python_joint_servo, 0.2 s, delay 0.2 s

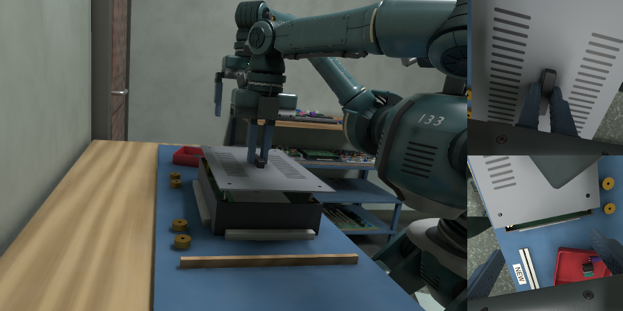R joints 141 26 -123 87 -43 85 137, 453 -121 177, 0 7 -100, 100 0 0, 110. L joints 126 15 -111 84 -54 86 149, 460 43 117, -1 1 -100, -100 2 1, 13. Torso joints 250. Base. Camera 648 643 272, -22 -94 -24, -97 20 10
right.servo_j([2.455, 0.447, -2.143, 1.525, -0.745, 1.488, 2.398])
right.gripper.move(0.110)
left.servo_j([2.205, 0.270, -1.940, 1.465, -0.942, 1.499, 2.606])
left.gripper.move(0.013)
torso.move(0.250)
base.move(0.000, 0.000, 0.000)

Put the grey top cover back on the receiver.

right.servo_j([2.455, 0.447, -2.143, 1.526, -0.744, 1.488, 2.398])
left.servo_j([2.180, 0.208, -1.936, 1.438, -0.944, 1.471, 2.637])
left.gripper.move(0.000)
